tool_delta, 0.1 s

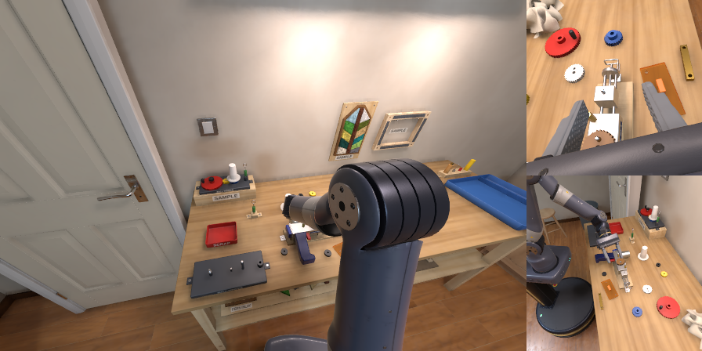R 261 535 453, 73 60 34, 42 0 -91, 62. Base. Camera 1501, 0 59 81, 100 0 0

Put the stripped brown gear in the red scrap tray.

R476465490505500496500
